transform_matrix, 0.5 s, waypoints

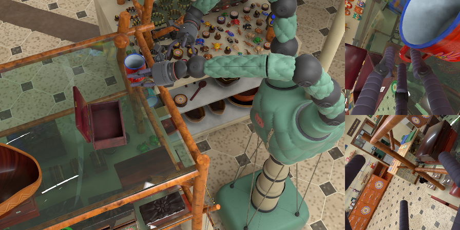R 477 -280 1480, 62 78 -7, 72 -61 -33, 102. L 724 -134 1610, 81 -45 -37, -58 -69 -43, 26. Camera 977 838 2811, -22 -53 -82, -92 39 0
right matrix: 0.304 0.722 0.621 0.477 -0.157 -0.605 0.781 -0.280 0.940 -0.335 -0.070 1.480; gripper: 0.102
left matrix: 0.068 -0.578 0.813 0.724 -0.564 -0.694 -0.446 -0.134 0.823 -0.429 -0.373 1.610; gripper: 0.026

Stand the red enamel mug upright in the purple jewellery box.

right matrix: 0.306 0.722 0.621 0.477 -0.158 -0.605 0.780 -0.280 0.939 -0.337 -0.071 1.480
left matrix: 0.071 -0.579 0.812 0.731 -0.565 -0.694 -0.446 -0.138 0.822 -0.428 -0.377 1.607; gripper: 0.000
